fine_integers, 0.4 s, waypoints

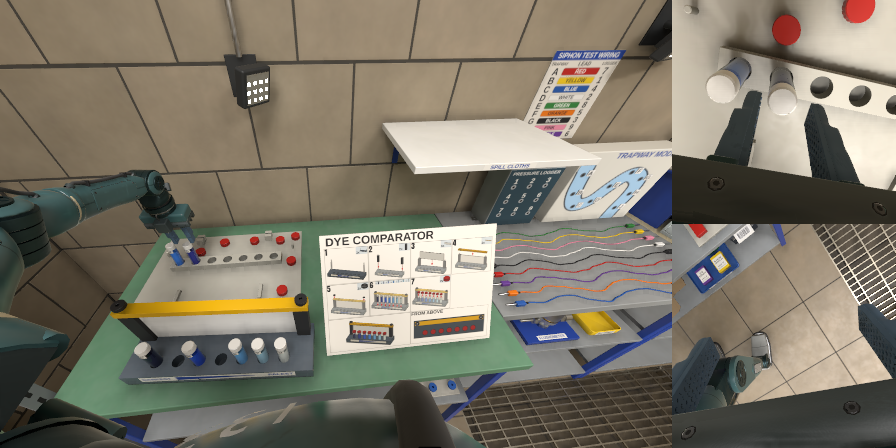R 201 -369 864, 33 1 -94, -2 -100 -1, 110. L 507 600 932, 12 5 -99, 35 -94 -1, 36. Base. Head 15 40. Camera 111 22 1438, 74 20 -64, 26 -97 0
20082,-36850,86361,-30878,295,-5237,11000,50667,59993,93166,-30572,-5522,-1910,3563,0,0,0,2622,7003

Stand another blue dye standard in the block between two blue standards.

20081,-36847,86363,-30878,296,-5238,11000,50811,60126,89723,-30531,-5526,-2060,3563,-5,19,-3,2617,7011
